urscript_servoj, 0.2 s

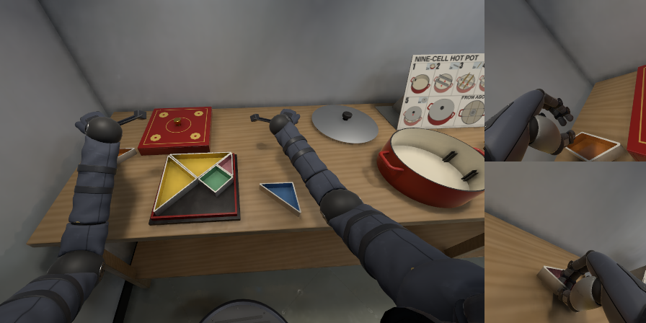R joints 48 9 -26 55 -24 -57 58, 786 -264 31, 35 -21 -91, 79 -45 41, 0, tips 15 40 124, 23 58 125, 6 53 125, -10 40 61, -21 40 56. L joints 35 18 -9 92 -23 -76 41, 683 388 134, 36 30 -88, -68 -56 -47, 13, tips 15 -33 124, 24 -61 126, 7 -61 126, -10 -40 66, -21 -40 59. Torso joints 649. Base. Camera 129 -9 559, 67 -7 -74, -11 -99 0
servoj([0.8399, 0.1489, -0.4554, 0.9547, -0.4120, -0.9954, 1.0079]) # right
rq_move(254) # right
set_thumb([0.015, 0.040, 0.124]) # right
set_index([0.023, 0.058, 0.125]) # right
set_middle([0.006, 0.053, 0.125]) # right
set_ring([-0.010, 0.040, 0.061]) # right
set_little([-0.021, 0.040, 0.056]) # right
servoj([0.6086, 0.3072, -0.1491, 1.6007, -0.3982, -1.3194, 0.7207]) # left
rq_move(219) # left
set_thumb([0.015, -0.033, 0.124]) # left
set_index([0.024, -0.061, 0.126]) # left
set_middle([0.007, -0.061, 0.126]) # left
set_ring([-0.010, -0.040, 0.066]) # left
set_little([-0.021, -0.040, 0.059]) # left
set_torso([0.649])
set_base([0.000, 0.000, 0.0000])

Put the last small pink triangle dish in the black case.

servoj([0.8471, 0.1543, -0.4477, 0.9862, -0.3954, -1.0234, 0.9791]) # right
rq_move(255) # right
set_thumb([0.016, 0.049, 0.121]) # right
set_index([0.023, 0.055, 0.123]) # right
set_middle([0.005, 0.047, 0.122]) # right
set_ring([-0.010, 0.040, 0.058]) # right
set_little([-0.021, 0.041, 0.054]) # right
set_index([0.024, -0.061, 0.125]) # left
set_base([0.000, 0.000, -0.0004])
